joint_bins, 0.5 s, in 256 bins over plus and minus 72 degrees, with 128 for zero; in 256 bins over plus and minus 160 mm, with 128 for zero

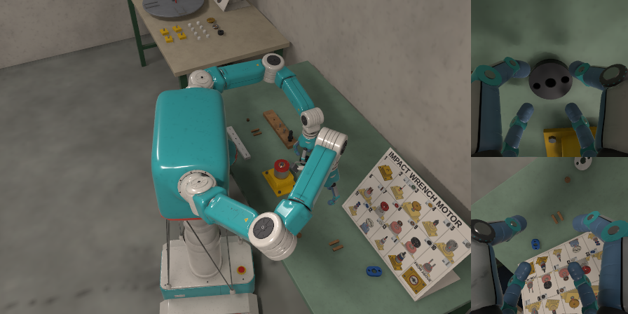R joints 104 78 -65 104 118 -108 21, 398 -302 334, 0 0 -100, 83 56 0, 65, tips 0 -39 123, 39 0 123, 0 39 123, -39 0 123. L joints 83 41 -82 94 -92 79 41, 470 126 35, 0 0 -100, 87 -49 0, 57, tips 0 35 123, 35 0 123, 0 -35 123, -35 0 123. Torso joints 404. Base. Camera 105 -1058 1329, 4 68 -73, 100 -7 -2

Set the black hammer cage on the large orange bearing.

128 128 128 128 128 128 128 132 128 128 128 128 128 128 128 128 128 128 128 128 126 126 127 126 126 126 134 117 128 128 128 128 128 128 128 128 128 128 128 128 128 128 128 128
